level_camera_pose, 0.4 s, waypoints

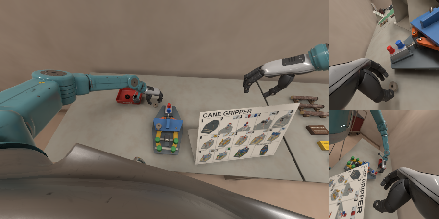R 317 314 276, 0 100 1, -89 0 45, 44, tips 15 17 124, 24 76 125, 7 76 125. L -62 613 453, 1 100 0, -93 1 -36, 37, tips 15 -21 124, 24 -73 125, 6 -73 126. Base. Head 16 57. Camera 1426, 0 84 54, 100 0 0
R579578319500600501411500545044t500500500i500500500m500500500 L484653363501600500407501464037t500500500i500500500m500500500 B500500500 E500500

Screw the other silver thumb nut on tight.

Rm500501500 L485662363500600500407500464039t500501500i500499500m500499500
